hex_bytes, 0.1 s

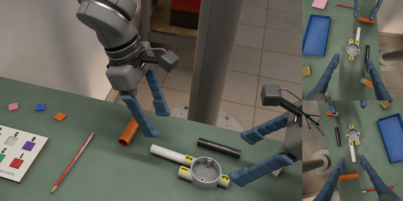R 8 514 437, 33 93 -14, -40 0 -91, 47. L 176 516 348, -47 86 20, 38 0 92, 85. Camera 634, 0 72 69, 100 0 0

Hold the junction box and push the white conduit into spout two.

done
